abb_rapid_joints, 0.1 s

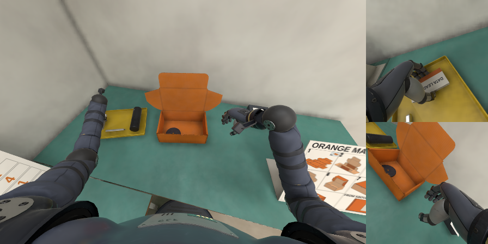R joints 21 28 -14 134 36 -99 16, 456 -169 194, 6 3 -100, 91 40 7, 44, tips 15 17 125, 21 76 126, 4 77 125, -12 77 122, -27 79 109. L joints 35 28 0 57 -15 -86 92, 575 578 22, 16 4 -99, 24 -97 0, 51, tips 16 -15 124, 21 -81 125, 4 -81 125, -13 -80 122, -27 -80 109. Torso joints 726. Base. Head 5 52. Camera 125 6 631, 62 5 -78, 8 -100 0
T_ROB_R: MoveAbsJ [21.0,28.5,-14.4,134.1,35.7,-98.7,15.6], vmax, fine, tool0;
T_ROB_R: g_MoveTo 44.3;
T_ROB_R: Set_thumb [15.1,17.2,124.6];
T_ROB_R: Set_index [20.8,76.5,125.7];
T_ROB_R: Set_middle [3.9,76.7,125.1];
T_ROB_R: Set_ring [-12.5,77.3,121.5];
T_ROB_R: Set_little [-27.2,79.1,109.3];
T_ROB_L: MoveAbsJ [35.4,27.7,0.1,57.2,-14.8,-86.1,91.7], vmax, fine, tool0;
T_ROB_L: g_MoveTo 50.7;
T_ROB_L: Set_thumb [15.6,-15.3,124.4];
T_ROB_L: Set_index [21.3,-80.9,125.4];
T_ROB_L: Set_middle [4.3,-81.2,125.3];
T_ROB_L: Set_ring [-12.8,-80.4,121.6];
T_ROB_L: Set_little [-27.2,-79.9,109.2];
Set_torso [725.9];
Set_base [0.0,0.0,0.0];
Set_head [4.6,51.7];

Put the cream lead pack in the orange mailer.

T_ROB_R: Set_thumb [15.3,17.0,124.8];
T_ROB_R: Set_middle [3.9,76.8,125.9];
T_ROB_R: Set_ring [-12.4,76.9,121.5];
T_ROB_R: Set_little [-27.1,79.3,109.3];
T_ROB_L: g_MoveTo 34.1;
T_ROB_L: Set_thumb [18.1,-48.7,115.4];
T_ROB_L: Set_index [20.2,-62.4,122.5];
T_ROB_L: Set_middle [4.3,-72.5,123.5];
T_ROB_L: Set_ring [-11.8,-74.9,120.6];
T_ROB_L: Set_little [-27.3,-79.3,108.7];
